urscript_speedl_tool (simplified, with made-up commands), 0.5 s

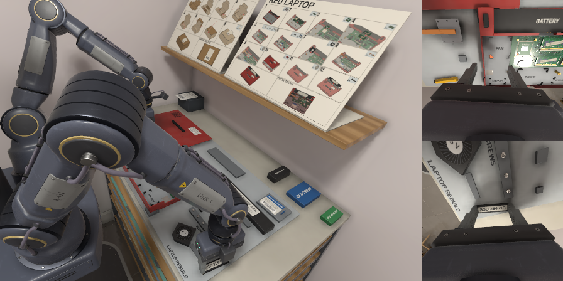R 71 600 329, 0 100 0, 90 0 44, 69. L -217 517 797, 0 100 0, 50 0 -86, 70. Base. Camera 620, 5 55 83, 100 -10 0

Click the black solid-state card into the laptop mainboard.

right: speedl(in_tool([0.073, 0.009, -0.114, -0.01, -0.01, 0.34]), a=5)
right: rq_move(101)
left: speedl(in_tool([0.001, 0.000, 0.000, 0.00, 0.00, 0.00]), a=5)
left: rq_move(94)
set_base([0.000, 0.000, 0.000])
